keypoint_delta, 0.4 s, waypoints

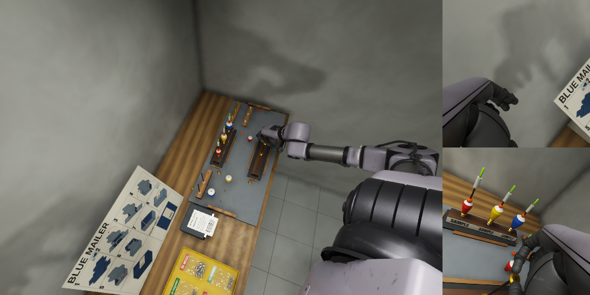R 206 816 489, 0 100 2, -67 -1 74, 4, tips 16 32 108, 22 58 110, 5 44 69, -11 41 62, -27 38 56. L -434 592 -174, 0 100 0, 81 0 -58, 96, tips 15 12 123, 26 -105 124, 5 -106 125, -16 -106 122, -40 -102 103. Base. Head -54 60. Camera 987, 0 87 50, 100 0 0

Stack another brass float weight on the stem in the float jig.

R505513506487499493493499486t500502500i500498499m500500500r500500500l500500500 L500500500t500500500i500500500m500500500 B500500500
